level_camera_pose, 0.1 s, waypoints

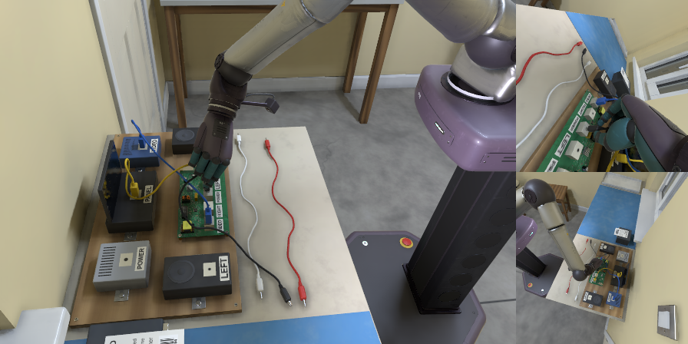R -88 577 603, -39 92 -10, 12 -5 -99, 2, tips 14 35 125, 16 59 126, 7 44 74, -10 40 67, -21 39 60. Base. Camera 656, 2 68 74, 100 -3 0
R478644401461592490512495401002t500500500i500500500m500500500r500500500l500500500 B500500500

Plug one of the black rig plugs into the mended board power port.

R478644401461592490512495401000t501509497i502489496m500500499l500500499
